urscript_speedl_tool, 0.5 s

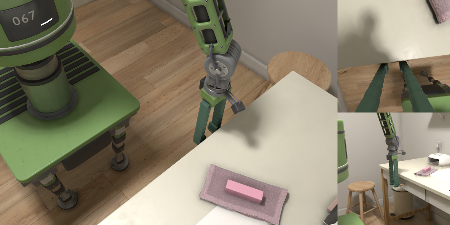R 128 822 559, -1 100 1, -75 -1 -67, 44. Camera 856, 1 79 62, 100 -1 0

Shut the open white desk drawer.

speedl(in_tool([-0.036, 0.000, -0.010, 0.00, -0.01, 0.00]), a=5)
rq_move(103)
